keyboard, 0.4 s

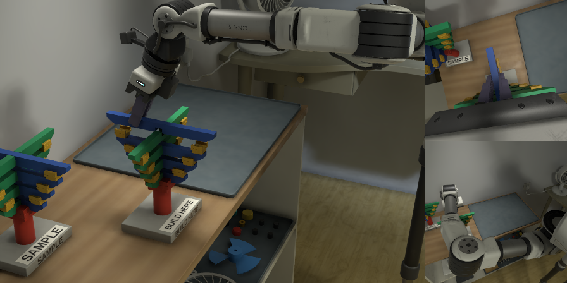R -141 591 1243, -35 93 14, 40 1 92, 13. Base. Camera 814, 0 46 89, 100 -1 0

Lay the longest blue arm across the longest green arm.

> f2 x13
